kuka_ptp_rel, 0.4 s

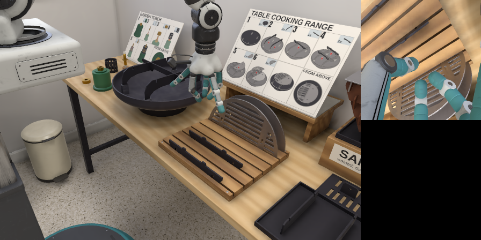R joints 20 37 115 3 26 -24, 510 -157 170, 4 1 -100, 100 1 4, 22, tips 0 -19 147, 112 -36 130, 11 16 147, -11 16 147, -111 -36 131. Torso joints 837. Base. Camera -51 -716 568, 54 65 -53, 77 -64 1

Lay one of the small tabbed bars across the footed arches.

PTP_REL {A1 7.04, A2 10.61, A3 -5.44, A4 1.35, A5 -5.02, A6 -8.38}
GRIP(22.4)
